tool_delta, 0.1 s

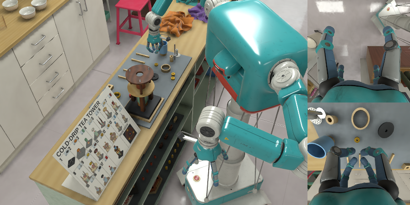R -49 1185 1519, -1 100 0, -94 -1 -34, 21, tips 0 -20 121, 15 0 120, 0 15 120, -14 0 119. L 124 905 561, 0 100 0, -34 0 94, 126, tips 0 73 123, 73 0 123, 0 -73 123, -73 0 123. Base. Camera 2118, -4 73 68, 100 5 0

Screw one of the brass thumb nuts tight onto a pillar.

R495498549500500500512t500496503i509500503m500509503r490500503 L500500500500500500500 B500500500
